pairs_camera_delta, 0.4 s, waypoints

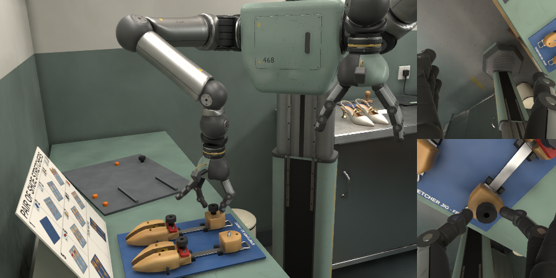R 13 182 1134, -1 95 31, -87 -16 46, 37, tips 0 -28 145, 23 100 132, 0 26 147, -23 103 129. L 298 -23 807, 4 96 29, -89 -10 45, 126, tips 0 76 145, 23 -74 147, 0 -74 147, -23 -74 147. Base. Camera 1429, -4 -96 -29

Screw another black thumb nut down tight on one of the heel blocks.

R: position x=+0 y=+1 z=+1 rotation rx=-2.6 ry=-52.3 rz=-15.5 grip=-3 thumb thumb_x=+0 thumb_y=+2 thumb_z=+0 index index_x=+0 index_y=+3 index_z=-2 middle middle_x=+0 middle_y=-4 middle_z=+0 ring ring_x=+0 ring_y=+0 ring_z=+0 | L: position x=-1 y=+1 z=+1 rotation rx=-0.1 ry=+0.0 rz=+0.0 | base forward=+0 left=+0 turn_left=+0.0
